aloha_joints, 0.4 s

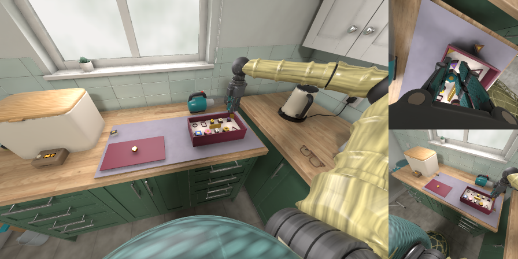R joints 135 67 47 105 -76 -85 -60, 680 -475 151, 0 -1 -100, -100 -1 0, 21. Torso joints 638. Base. Head -20 42. Camera 129 -30 583, 69 -26 -67, -35 -94 0
[2.348, 1.167, 0.812, 1.835, -1.318, -1.482, -1.040, 0.18, 0.638, 0.000, 0.000, 0.000, -0.354, 0.736]

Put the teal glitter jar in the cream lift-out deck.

[2.296, 1.033, 0.858, 1.887, -1.255, -1.410, -0.812, 0.10, 0.637, 0.000, 0.000, 0.000, -0.354, 0.736]
